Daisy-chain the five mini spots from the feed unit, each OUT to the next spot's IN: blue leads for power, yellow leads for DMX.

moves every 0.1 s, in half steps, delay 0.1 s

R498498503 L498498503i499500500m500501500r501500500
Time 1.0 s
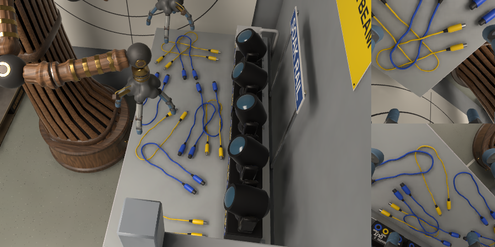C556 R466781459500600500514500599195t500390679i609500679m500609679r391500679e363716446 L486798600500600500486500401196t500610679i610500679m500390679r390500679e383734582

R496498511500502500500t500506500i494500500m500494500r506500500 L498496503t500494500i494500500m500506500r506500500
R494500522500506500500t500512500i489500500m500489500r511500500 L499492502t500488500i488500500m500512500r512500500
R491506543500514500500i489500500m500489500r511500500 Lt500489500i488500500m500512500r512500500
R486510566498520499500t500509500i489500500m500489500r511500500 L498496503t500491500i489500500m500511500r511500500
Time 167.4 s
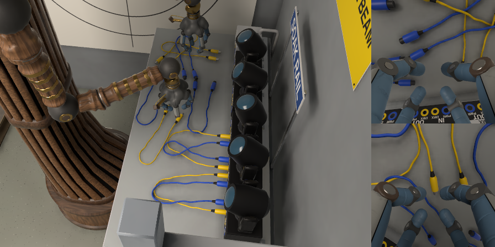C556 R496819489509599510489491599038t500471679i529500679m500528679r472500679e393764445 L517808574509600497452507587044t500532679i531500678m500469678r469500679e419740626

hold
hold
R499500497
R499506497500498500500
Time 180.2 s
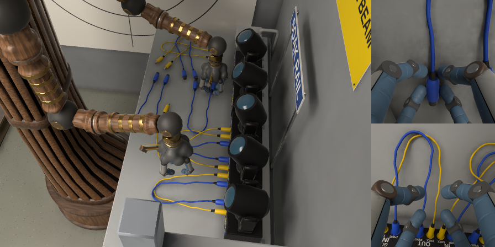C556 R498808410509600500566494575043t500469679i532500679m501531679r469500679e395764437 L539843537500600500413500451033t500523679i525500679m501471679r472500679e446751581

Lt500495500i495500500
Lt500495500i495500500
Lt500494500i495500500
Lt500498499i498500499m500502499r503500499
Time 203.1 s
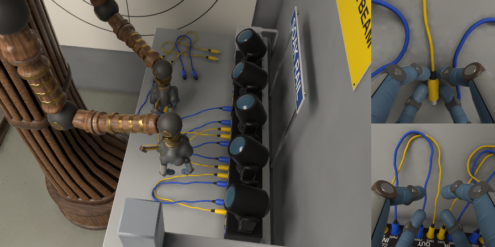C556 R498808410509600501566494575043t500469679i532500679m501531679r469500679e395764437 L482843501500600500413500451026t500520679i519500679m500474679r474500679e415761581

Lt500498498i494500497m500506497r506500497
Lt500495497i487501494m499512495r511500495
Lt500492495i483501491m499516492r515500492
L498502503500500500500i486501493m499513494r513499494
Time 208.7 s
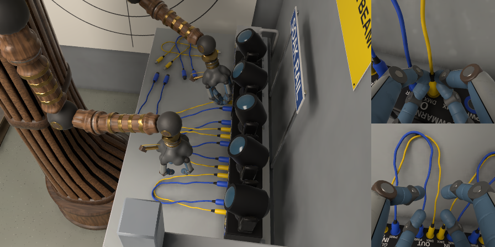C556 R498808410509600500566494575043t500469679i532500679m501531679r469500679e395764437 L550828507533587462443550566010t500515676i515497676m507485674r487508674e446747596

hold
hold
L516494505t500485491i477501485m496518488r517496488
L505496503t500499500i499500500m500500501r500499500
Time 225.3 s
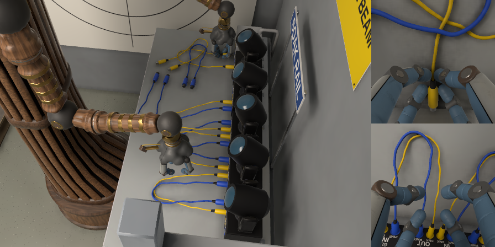C556 R498808410509600500566494575043t500469679i532500679m501531679r469500679e395764437 L552843598501600500435501576022t500515679i516499679m500474679r474500679e460727616

L498504496500500500500t500495500i495501500
Lt500495500i495501500
Li494501499
Lt500496497i494501497m500504498r504500498
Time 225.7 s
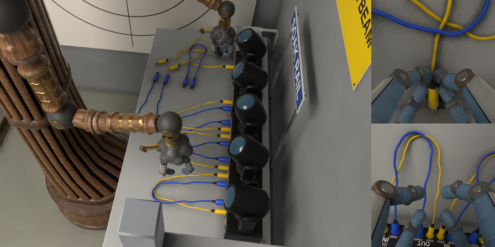C556 R498808410509600500566494575043t500469679i532500679m501531679r469500679e395763437 L552843598500600500435500576019t500513680i514499680m500474679r474500679e460726616

Lt500491495i488501494m500511496r511500496
Lt500487493i483501490m500516493r516500493
Lt500487493i483501490
hold
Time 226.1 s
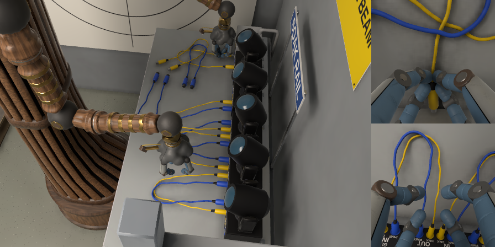C556 R498808410509600500566494575043t500469679i532500679m501531679r469500679e395764437 L552843598500600500435500576008t500510679i512498679m501483676r485501675e460726616

Lt500491495i486503493m499505498r503499499
Lt500494497i490503496m499500500r498499501
L497494498
L497482498
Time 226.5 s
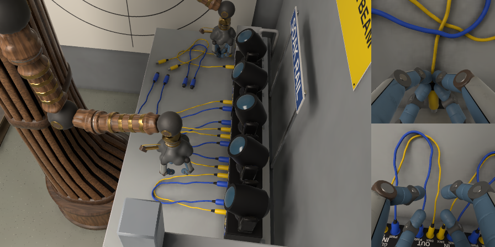C556 R498808410509600500566494575043t500469679i532500679m501531679r469500679e395764437 L552843598500600500435500576008t500510679i512497680m501483676r485501675e460726616

L492460502m499502499
L487440506500502496500r500499500e475486541
L478436513499504490500e459488553
L472446516497506489500
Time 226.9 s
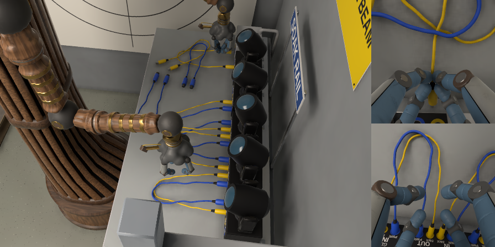C556 R498808410509600500566494575043t500469679i532500679m501531679r469500679e394764437 L551834599503600500435502576008t500510679i512497680m501483676r484500675e456725622

L483470513498504492500
L500494507499502495500
L509506501
L509508496
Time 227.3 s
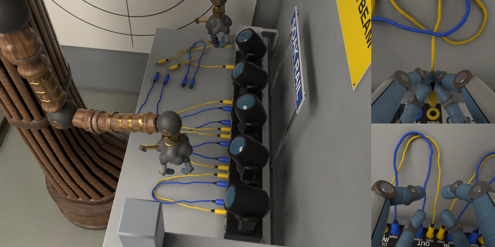C556 R498807410509600500566494575043t500469679i532500679m501531679r469500679e394764437 L549829602509600498438507578008t500510679i512497680m501483676r484500675e447725629

L504504498
hold
hold
L497496498
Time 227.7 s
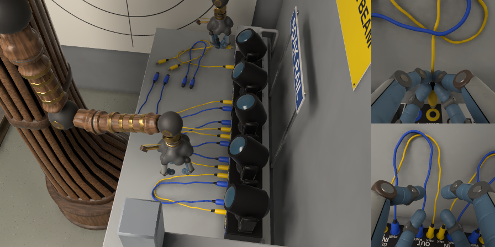C556 R498808410509600500566494575043t500469679i532500679m501531679r469500679e395764437 L550830602509600498438507578008t500510679i512497680m501483676r484500675e448725628

hold
Li491503495m499500500
hold
L501496498500500493500
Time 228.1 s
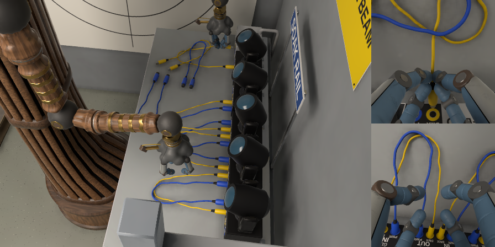C556 R498808410509600500566494575043t500469679i532500679m501531679r469500679e394764437 L550830602509600498438507578008t500510679i512497680m500483676r484500675e448725628

L507496497499500483500
L509496496498500485500
L509496496498500492500
L511496497
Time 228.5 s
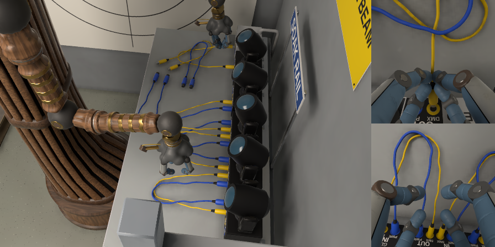C556 R498807411509600500566494575043t500469679i532500679m501531679r469500679e394764437 L552830602517598497438513578008t500510679i512497680m500483676r484500675e444727629

L514496497t500493496i489503494m500502499r501500500
L515498495t500492496i488502494m499503499r502500500
L516496496t500490495i487502493m499504499r503499499
Lt500489494i485501492m498504498r504499498
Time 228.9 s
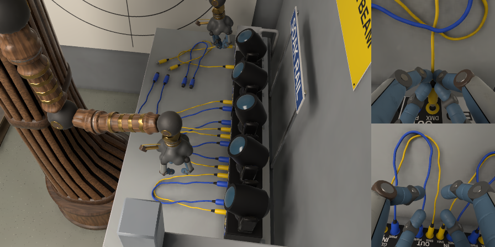C556 R498808411509600500566494575043t500469679i532500679m501531679r469500679e395764437 L553830602517599497438513578008t500512680i513499680m502485675r485502675e445727628

L514496497t500487493i483500490m498505497r505498497
Lt500486493i482500490m498505497r506498497
Lt500485492i481500489m498506497r506498496
hold
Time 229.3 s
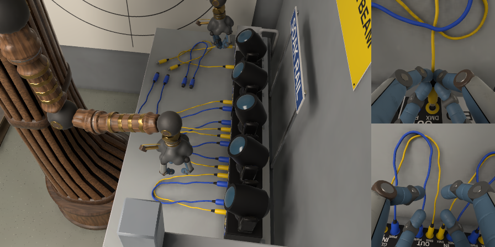C556 R498807411509600500566494575043t500469679i532500679m501531679r469500679e395764437 L553830602516599497438512578007t500512681i513500681m503486675r486502675e446727628

L509494496i480500489m497506497
L502494497
L492500498
L480506498
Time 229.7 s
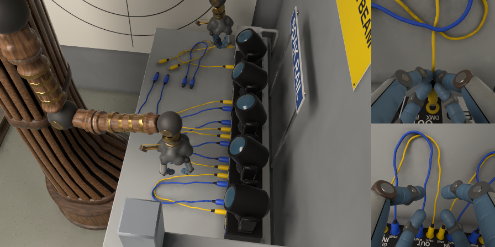C556 R498808410509600500566494575043t500469679i532500679m501531679r469500679e395764437 L553830602517599497438513578006t500511680i513499680m503486675r486502674e446727628

L470514499500502500500r506498497
L462526501501502503500t500490494i484502491m498505498r504499499e486506503
L468532499501502503500t500493496i489502494m498500500r499499501
L479532499t500494497i490502495m498499501r498499502
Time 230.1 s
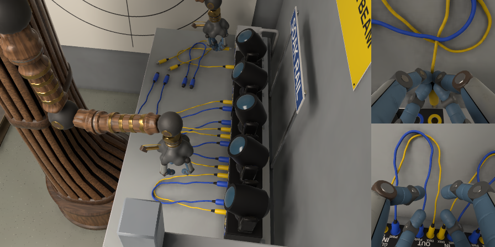C556 R498808410509600500566494575043t500469679i532500679m501531679r469500679e395764437 L547835602516599497439512578005t500509679i512498680m502485675r487501675e441729629

L489530498r498499501
L495526497
L499516497
L498508499m499501499
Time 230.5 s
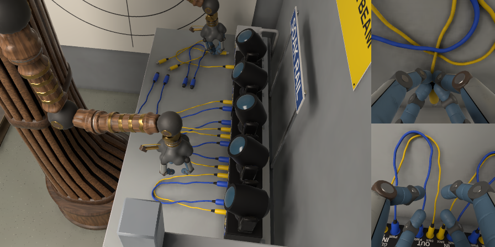C556 R498808410509600500566494575043t500469679i532500679m501531679r469500679e395764437 L545841602516599497439512579006t500509680i512498680m501484676r485500676e440731627

L498502499t500496497i492502495m499500499r499500500
Lt500505499i501502498m499496501r495500502
Lt500513500i511502499m499492503r491500503
Lt500515500i513502499m499491503r491500503
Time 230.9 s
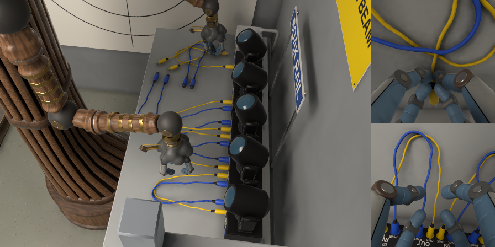C556 R498808410509600500566494575043t500469679i532500679m501531679r469500679e395764437 L545842602516599497439512579010t500512679i514498680m501483676r483500676e441731626

Lt500514499i512502499m499492502r492500502
Lt500511500i507501500m500496501r496500501
Lr499500500
Li500500501
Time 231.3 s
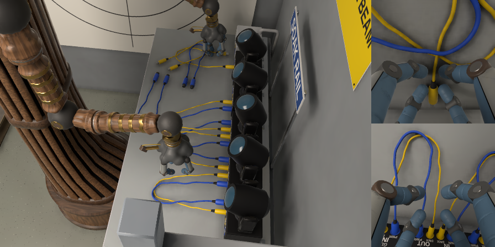C556 R498808410509600500566494575043t500469679i532500679m501531679r469500679e395764437 L545842602516599497439512579033t500527678i526500678m500474679r474500679e441731626

Li499500499m500502499r502500499
L497496498t500497499i493500497m500508497r508500497
L497490498t500492497i488500494m500513494r513500494
L498480499t500490496i487500494m500513493r513500493
L500466500501500498500m500509495r509500495
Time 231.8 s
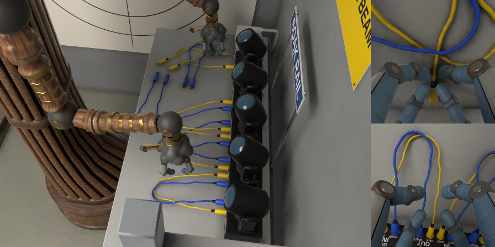C556 R498808410509600500566494575043t500469679i532500679m501531679r469500679e395764437 L545841602516599497439512579021t500523676i518500675m500483675r483500675e440731627

L504450498500500496500t500504503i509500505m500490505r489500505
L512440496500500493500t500506503i508500504m500492505r491500505
L516434496499498490500t500506504i511500506m500488506r488499506
L517442494498498487500i506500502e491488518
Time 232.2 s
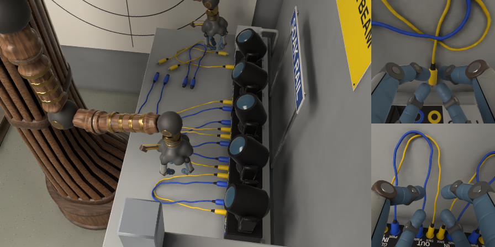C556 R498808410509600500566494575043t500469679i532500679m501531679r469500679e395764437 L548830602520598497440514578025t500524677i521500677m500480677r479501677e438729630

L512456496499500490500
L507472497499500495500
hold
hold
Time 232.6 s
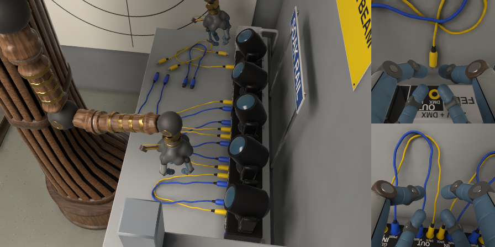C556 R498808410509600500566494575043t500469679i532500679m501531679r469500679e395764437 L550822601526597497440519578032t500526679i525500678m500475679r475500679e436728634

L498500499502500501500m500499500r499500500
L498512499502502508500t500503500i503500500m500496500r496500500
L499528497502502515500m500497500
L502550497504502525500
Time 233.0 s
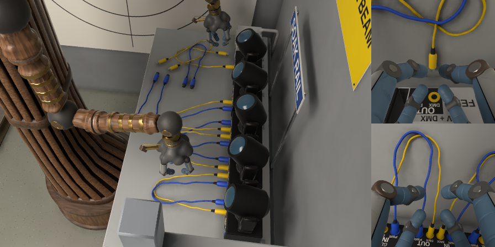C556 R498808410509600500566494575043t500469679i532500679m501531679r469500679e395764437 L550824601522598497440516578035t500527679i526500678m500473679r473500679e438727633

L501562498504504533500m500499500
L501558498504504525500
L499548497503502514500
L497536498503500507500
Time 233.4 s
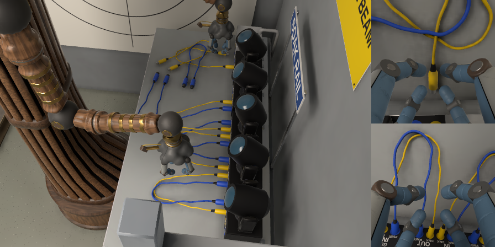C556 R499808410508600500566494575043t500469679i532500679m501531679r469500679e395764437 L551838601502600499440502580038t500529679i528500679m500472679r471500679e454725624

L496526500t500497500i498500500m500503500r503500500
L497516498t500495500i496500500m500505500r505500500
L497508498t500495500m500505500
L498504499t500495500i496500500m500505500r505500500
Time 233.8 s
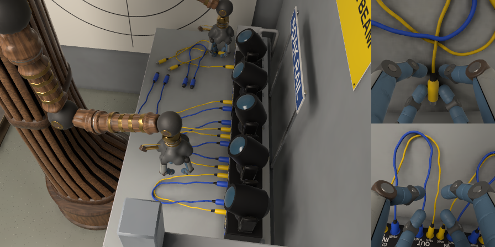C556 R498807410509600500566494575043t500469679i532500679m501531679r469500679e394764437 L550843601500600500440500580032t500525679i526500679m500474679r474500679e458727619

Lt500495500i495500500m499500500r500500499
Lt500495500m499499500r499500500
Lt500495500i495500500
Lt500495500i495500500
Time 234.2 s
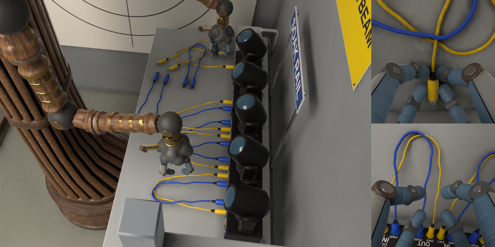C556 R498808410509600500566494575043t500469679i532500679m501531679r469500679e395764437 L551843601500600500440500580025t500519679i521500679m501475679r474501679e458727618

Lt500500499i495500500
Lt500499499i498500499m499503499r503500499
Lt500495497i493501496m500509496r508500496
Lt500490495i489500493m500514493r513499493
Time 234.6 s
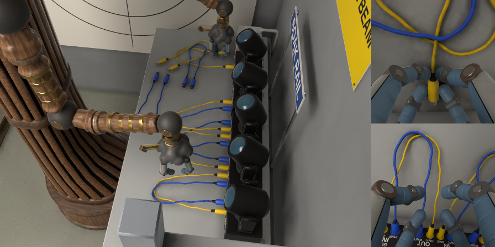C556 R498808410509600500566494575043t500469679i532500679m501531679r469500679e395764437 L550843601500600500440500580024t500518679i518500679m500475679r474501679e458727618

Lt500490495i487500492m500515493r514499493
hold
L498500496i488502493m499513494r511499495
L498492496r511498495
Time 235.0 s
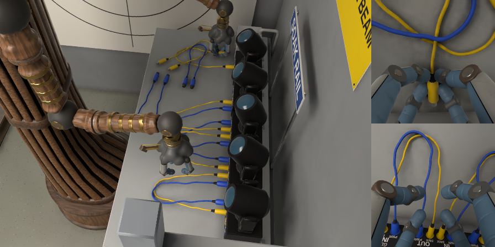C556 R498808410509600500566494575043t500469679i532500679m501531679r469500679e395764437 L551843601500600500440500580019t500516677i517499677m501478678r478501677e458727618

L495480497e501490510
L493460500499500497500e490486524
L490442501498498496500e477488535
L485438502498498492500e465494540
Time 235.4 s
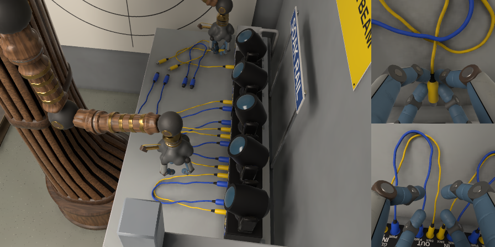C556 R498808410509600500566494575043t500469679i532500679m501531679r469500679e394764437 L550838601501600500440501580018t500516678i517499677m502478678r478502677e456725622

L484444504499496490500e457498537
L492468502498496492500e475500518
L505492499499498495500
L512504496
